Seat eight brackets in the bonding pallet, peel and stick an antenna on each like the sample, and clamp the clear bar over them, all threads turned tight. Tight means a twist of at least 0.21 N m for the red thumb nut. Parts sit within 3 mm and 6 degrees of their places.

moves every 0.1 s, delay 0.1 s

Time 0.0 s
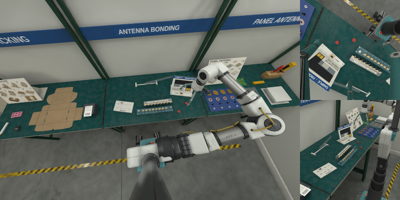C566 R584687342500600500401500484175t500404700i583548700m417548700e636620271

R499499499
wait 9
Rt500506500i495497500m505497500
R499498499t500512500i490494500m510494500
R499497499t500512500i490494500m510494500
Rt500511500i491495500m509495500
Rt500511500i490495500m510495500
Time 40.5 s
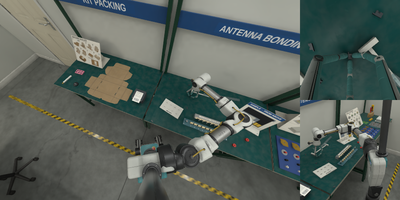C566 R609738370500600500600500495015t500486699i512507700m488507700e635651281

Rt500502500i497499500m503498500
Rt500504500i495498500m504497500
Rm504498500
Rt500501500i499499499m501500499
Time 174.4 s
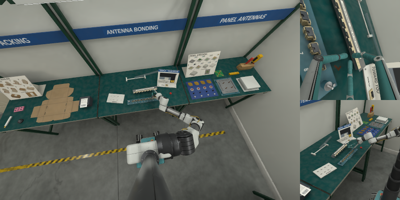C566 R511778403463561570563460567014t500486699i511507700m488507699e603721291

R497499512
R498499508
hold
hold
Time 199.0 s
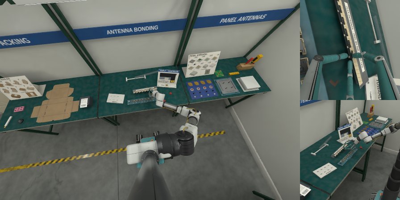C566 R502782408462569562556464575015t500486699i512508700m488507699e598714307

R495497497493507503500
R494497498490509505500
R494496498488510507500
R494496498487510508500
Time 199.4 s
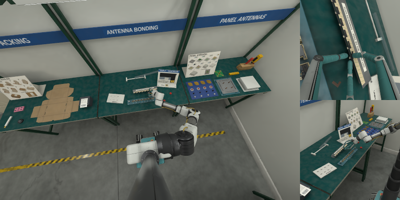C566 R501782408464572559562471573015t500486699i512507700m488507699e596714308

R495496499487509508500
R495497499487508509500
R497497499489506508500
R498498499492504507500
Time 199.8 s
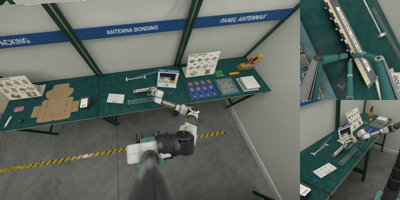C566 R499781407463577552571487569015t500486699i512507700m488507699e595713310

R499498499495502504500
hold
hold
hold
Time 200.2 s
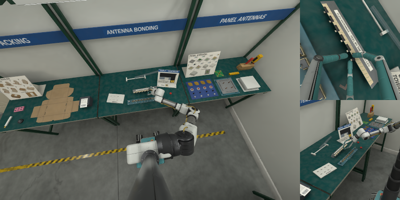C566 R499781407461578549573495568016t500486699i513507700m488507699e595712311

Ri498499499
hold
R499499499499501500500
R498498499496502500500
R498497500492503500500e496491512
R498496501490503499500
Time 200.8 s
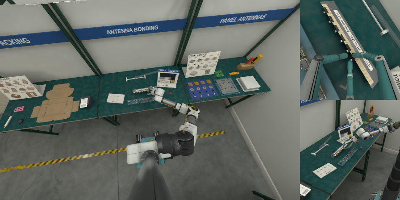C566 R499781407461579548574496567016t500486699i513507699m488507699e594712312

R498496501488502499500i498499500
R498496502488501499500
R498496502488500499500i497499500
R498496502488500499500
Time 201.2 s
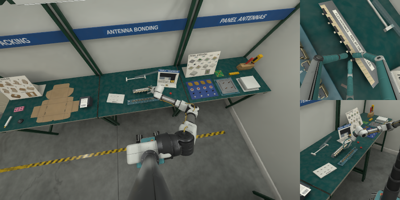C566 R499781407463584539576504565016t500486699i513507700m488507699e592708317

R498496502488500499500
R498497502488500499500
R498497502489500499500
hold
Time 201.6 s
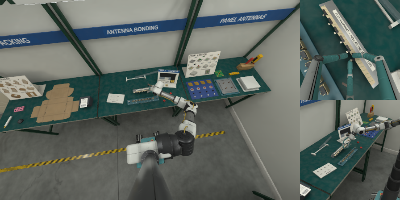C566 R498780408463589528576511564015t500486699i512507700m488507699e589705321

R498498500
Ri498499499
R499499499499500500500
hold
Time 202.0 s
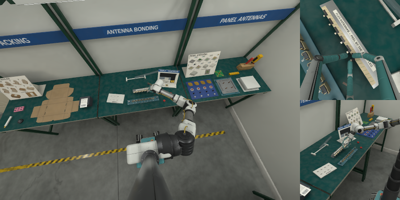C566 R498780408464590523576514564015t500486699i511507699m488507699e586703324

hold
hold
Ri500500501
hold
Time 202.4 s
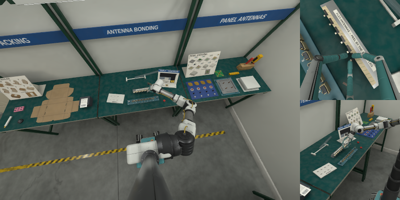C566 R498780408463590523576515564014t500486699i511506699m488507699e586703324

hold
hold
Ri501500500
hold
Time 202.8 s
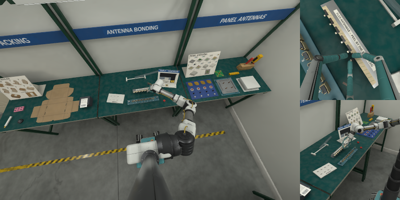C566 R498780408463590523576515564015t500486699i511506700m488507699e586703324

hold
Ri500501500
hold
hold
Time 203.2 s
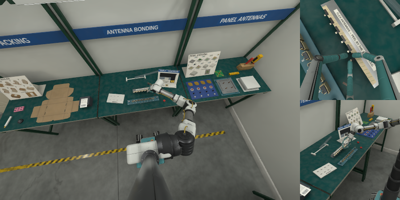C566 R498780408463590523576515564015t500486699i512507700m488507699e586703324

hold
hold
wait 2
Ri499500499
hold
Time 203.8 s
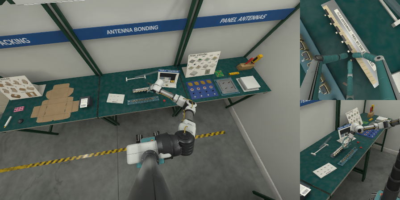C566 R498780408463590523576515564016t500486699i513507700m488507699e586703324

Ri499500500
hold
hold
hold
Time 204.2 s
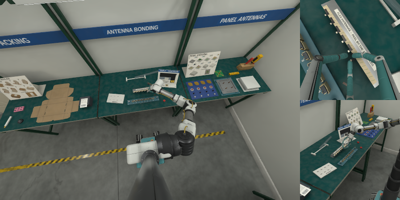C566 R498780408463590523576515564015t500486699i512507699m488507699e586703324

R499499499504500500500e506499498
R499498498508500500500
R500498497511500500500
R500497497512500501500
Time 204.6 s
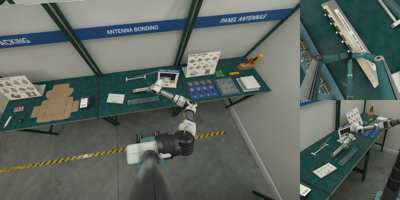C566 R498779408464590525576513564015t500486699i512507699m488507699e588703323

R499497497512500501500
R499497499511499501500
R499497500
R500497501
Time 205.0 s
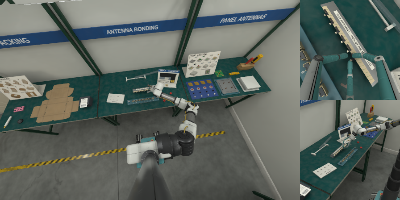C566 R498779408463586536576505565015t500486699i512507699m488507699e591705319

R502498501
R503498501
hold
hold
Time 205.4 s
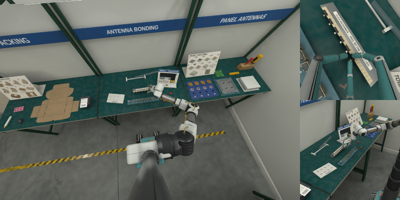C566 R499778409462584539575503566015t500486699i512507699m488507699e592706318

hold
hold
R499496499
R499493499
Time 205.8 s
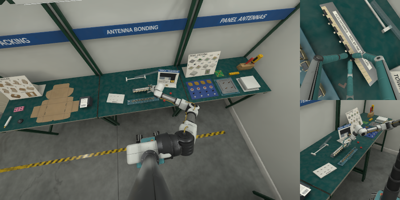C566 R499778409462584539575503566015t500486699i512507699m488507699e592706318

R499489499
R499486499
hold
hold
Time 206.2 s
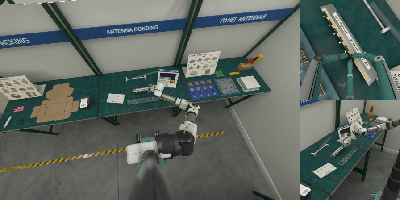C566 R499776409462584539575503566015t500486699i512507699m488507699e593705319

hold
R499497499
hold
hold
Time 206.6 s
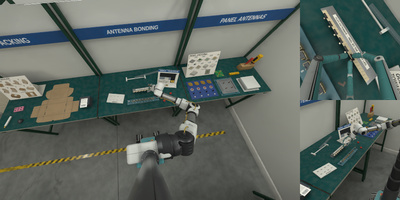C566 R499774409462584539575503566015t500486699i512507699m488507699e593704319

hold
hold
hold
hold
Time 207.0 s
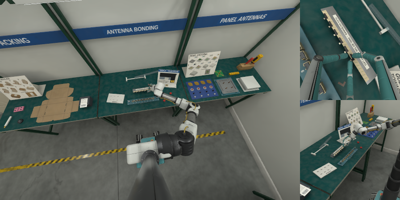C566 R499774409462584539575503566015t500486699i512507699m488507699e593704319

hold
hold
hold
hold
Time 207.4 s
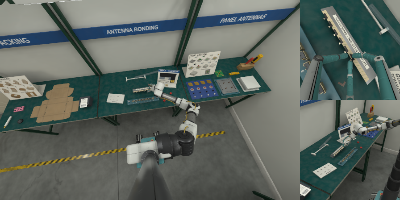C566 R499774409462584539575503566015t500486699i512507699m488507699e593704319

hold
hold
hold
hold
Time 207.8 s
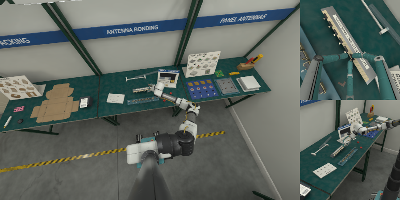C566 R499774409462584539575503566015t500486699i512507699m488507699e593704319

hold
hold
R505495486500498500500
R512491473500496500500
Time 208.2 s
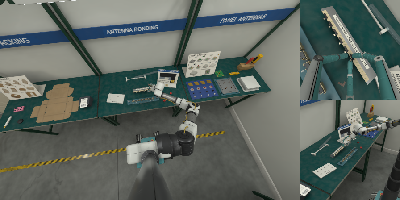C566 R499774409462584539575503566015t500486699i512507699m488507699e593704319

R519490459500493500500e538489479
R523491450500491500500e543486475
R524495446500490500500e545483472
R524499445500490500500
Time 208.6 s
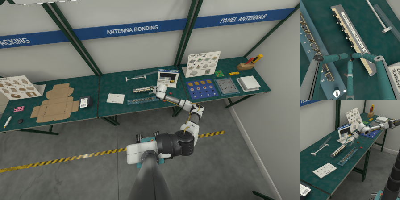C566 R504772399460584537571503570015t500486699i512507699m488507699e602702314

R521504452500491500500
R517507461500493500500
R510506475
R505504486
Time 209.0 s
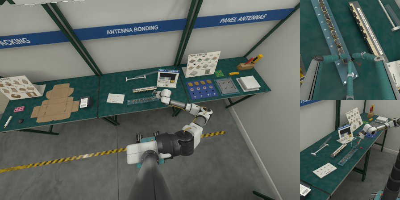C566 R510773384457584533564503577015t500486699i512507699m488507699e613698305

hold
hold
hold
hold
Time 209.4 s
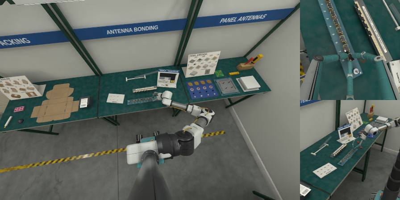C566 R512774381456584532563503578015t500486699i512507699m488507699e615698303

R499499499
hold
hold
hold
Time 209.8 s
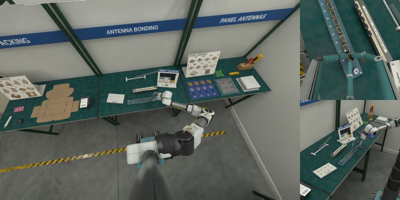C566 R512774381456584532563503578015t500486699i512507699m488507699e615698303

hold
hold
hold
hold
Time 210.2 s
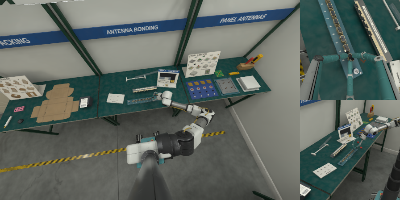C566 R512774381456584532563503578015t500486699i512507699m488507699e615698303

hold
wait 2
R499499499500507500500
R498499499500513500500
R498499498500513500500
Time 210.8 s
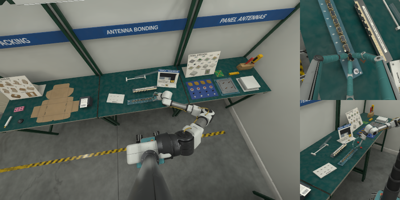C566 R512774381456584533564503577015t500486699i512507699m488507699e615698303

hold
hold
hold
hold
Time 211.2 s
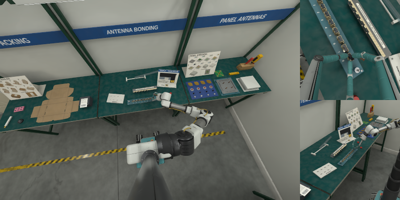C566 R512774381460584537572503570015t500486699i512507699m488507699e614701302

hold
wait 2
R499504500
R498508500
R499511500500501499500
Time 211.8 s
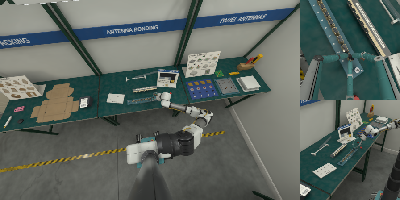C566 R512774381460584537572503569015t500486699i512507699m488507699e614701302

R499510499
R500508499
R500507499500500500500
R499505499
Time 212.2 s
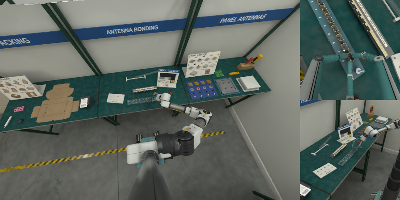C566 R512778381461584537572503569015t500486699i512507699m488507699e613703302

R499505499
hold
R499503499501500500500
R499502498505500500500
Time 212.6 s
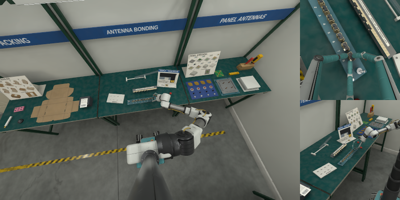C566 R512780381461584537572503569015t500486699i512507699m488507699e613704301

R500503497509500501500
R500503496512500501500i501500500e507508481
R500503495513500502500e507509480
R500501494510500501500i500501500
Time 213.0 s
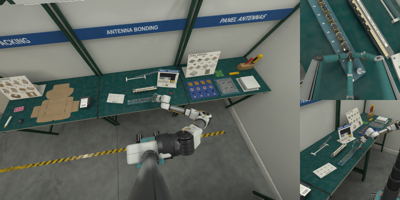C566 R512780382460581543572499569015t500486699i512506699m488507699e614706298

R500499494
R501496494
R501495494
R501493494i499500500
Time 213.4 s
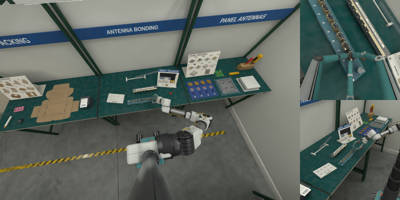C566 R512780381460577550572493569015t500486699i513507699m489507699e615707294

R501491494
R500488495501500500500
R500487496502500500500
hold
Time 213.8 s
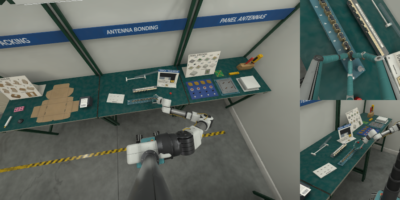C566 R513778379460577550572493569015t500486699i512507699m488507699e616706294

R500493498
R499496499
hold
hold
